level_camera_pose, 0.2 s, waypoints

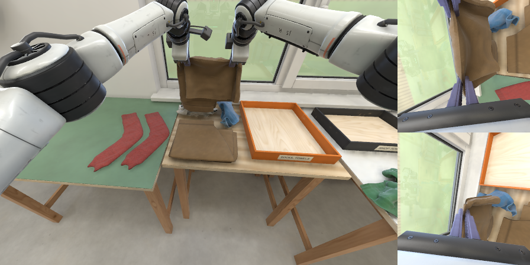R 139 172 637, 6 65 76, -5 76 -64, 8. L -48 172 652, 6 64 76, -5 76 -64, 9. Base. Head 0 41. Camera 484, 0 66 75, 100 0 0
R535543409506565576495576436008 L488543413506564576495576436009 B500500500 E500500

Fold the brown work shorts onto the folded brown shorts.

R535544408506564576495577436006 L488544412506564576495577436006
